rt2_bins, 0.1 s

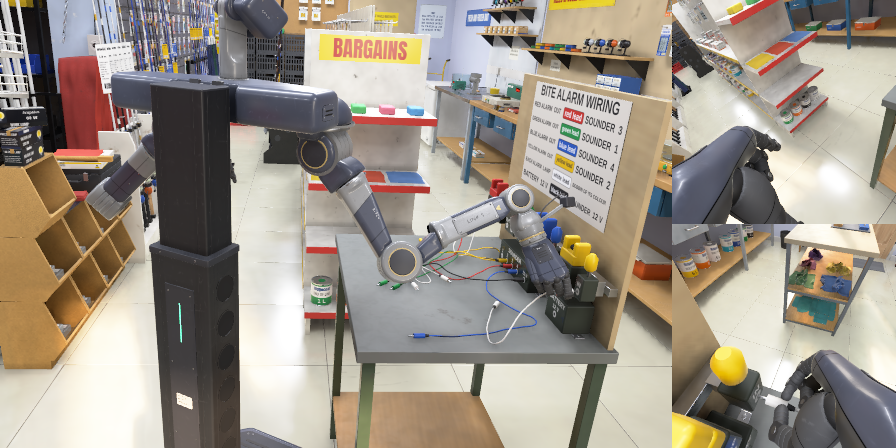R 245 -749 123, 40 -33 -85, -85 -49 -21, 1, tips 19 36 106, 18 57 109, 6 45 62, -10 44 55, -22 42 51. L 375 287 181, 4 -26 -97, -98 -17 0, 72, tips 15 12 123, 15 -106 124, 6 -44 74, -10 -40 66, -21 -39 59. Base. Camera -1003 -763 661, 85 40 -33, 44 -90 5

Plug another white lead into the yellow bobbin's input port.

0 129 127 128 128 128 128 255 128 128 128 128 128 128 128 128 128 128 128 128 128 128 128 128 128 128 128 128 128 64 128 128 128 128 128 128 128 128 128 128 128 128 128 128 128 128 128 128
